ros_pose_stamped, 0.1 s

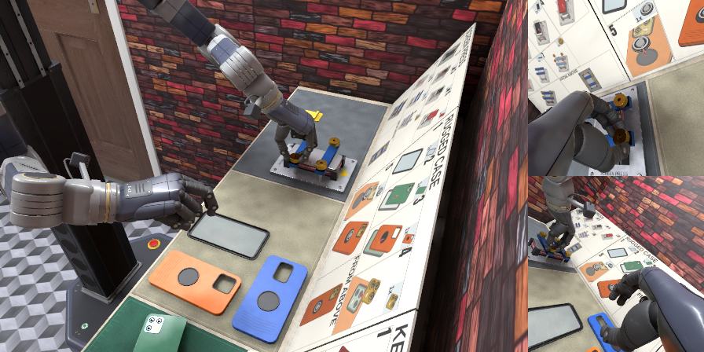R 437 -140 142, 39 35 -85, 63 56 53, 37, tips 15 20 125, 24 73 125, 6 73 125, -10 40 66, -21 39 59. L 497 171 66, -1 0 -100, -93 -37 1, 16, tips 17 -29 124, 24 -61 125, 5 -59 124, -10 -40 61, -21 -40 56. Base. Camera 755 -508 635, -34 67 -66, 91 42 -3
right_pose: {position: {x: 0.4367, y: -0.1401, z: 0.1424}, orientation: {x: 0.394, y: 0.877, z: 0.251, w: 0.112}}
right_gripper: {position: 0.0374}
right_thumb: {thumb_x: 0.0152, thumb_y: 0.0202, thumb_z: 0.1247}
right_index: {index_x: 0.0237, index_y: 0.0727, index_z: 0.1252}
right_middle: {middle_x: 0.0060, middle_y: 0.0726, middle_z: 0.1252}
right_ring: {ring_x: -0.0097, ring_y: 0.0401, ring_z: 0.0664}
right_little: {little_x: -0.0210, little_y: 0.0387, little_z: 0.0594}
left_pose: {position: {x: 0.4965, y: 0.1715, z: 0.0656}, orientation: {x: 0.827, y: -0.562, z: -0.003, w: 0.003}}
left_gripper: {position: 0.0161}
left_thumb: {thumb_x: 0.0174, thumb_y: -0.0291, thumb_z: 0.1240}
left_index: {index_x: 0.0242, index_y: -0.0615, index_z: 0.1253}
left_middle: {middle_x: 0.0051, middle_y: -0.0590, middle_z: 0.1242}
left_ring: {ring_x: -0.0098, ring_y: -0.0403, ring_z: 0.0612}
left_little: {little_x: -0.0209, little_y: -0.0401, little_z: 0.0555}
base: {forward: 0.0000, left: 0.0000, turn_left: 0.000}

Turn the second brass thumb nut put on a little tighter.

right_pose: {position: {x: 0.4364, y: -0.1391, z: 0.1427}, orientation: {x: 0.394, y: 0.877, z: 0.251, w: 0.111}}
right_gripper: {position: 0.0371}
right_thumb: {thumb_x: 0.0153, thumb_y: 0.0203, thumb_z: 0.1247}
right_middle: {middle_x: 0.0060, middle_y: 0.0727, middle_z: 0.1251}
right_ring: {ring_x: -0.0098, ring_y: 0.0409, ring_z: 0.0660}
right_little: {little_x: -0.0207, little_y: 0.0388, little_z: 0.0594}
left_pose: {position: {x: 0.4968, y: 0.1711, z: 0.0661}, orientation: {x: 0.676, y: -0.737, z: 0.001, w: 0.002}}
left_gripper: {position: 0.0003}
left_thumb: {thumb_x: 0.0185, thumb_y: -0.0621, thumb_z: 0.1099}
left_index: {index_x: 0.0209, index_y: -0.0429, index_z: 0.1182}
left_middle: {middle_x: 0.0051, middle_y: -0.0445, middle_z: 0.1167}
left_ring: {ring_x: -0.0098, ring_y: -0.0403, ring_z: 0.0582}
left_little: {little_x: -0.0209, little_y: -0.0395, little_z: 0.0544}
base: {forward: 0.0001, left: 0.0000, turn_left: 0.000}
